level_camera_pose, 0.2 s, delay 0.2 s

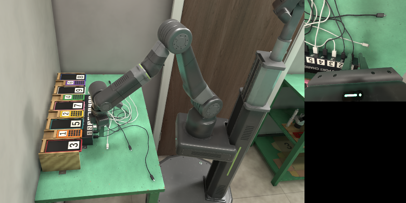R -148 831 823, 0 100 0, 46 0 -89, 21. Camera 895, 7 61 79, 99 -11 0
R463708456500600500546500411021

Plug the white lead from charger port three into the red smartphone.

R467709453500600500583500444021
